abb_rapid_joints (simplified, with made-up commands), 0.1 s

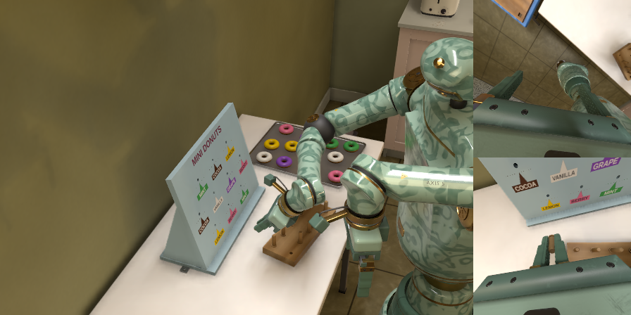R joints 69 11 -83 96 71 -131 148, 526 -44 144, 58 -27 -77, -41 -91 1, 11. L joints 11 133 6 113 164 -99 51, 359 386 434, 0 0 -100, 0 -100 0, 110. Torso joints 325. Base. Camera 567 1165 1279, 1 -80 -60, -100 1 -4
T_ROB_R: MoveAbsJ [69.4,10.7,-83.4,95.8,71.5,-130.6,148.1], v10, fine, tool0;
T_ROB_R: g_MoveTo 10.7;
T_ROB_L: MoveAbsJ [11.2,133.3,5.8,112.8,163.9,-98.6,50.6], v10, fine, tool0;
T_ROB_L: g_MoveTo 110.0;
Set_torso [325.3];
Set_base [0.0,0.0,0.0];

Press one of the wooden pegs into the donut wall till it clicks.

T_ROB_R: MoveAbsJ [70.6,8.7,-86.6,93.1,63.5,-130.9,148.9], v150, fine, tool0;
T_ROB_R: g_MoveTo 0.0;
Set_base [0.0,-0.1,0.0];
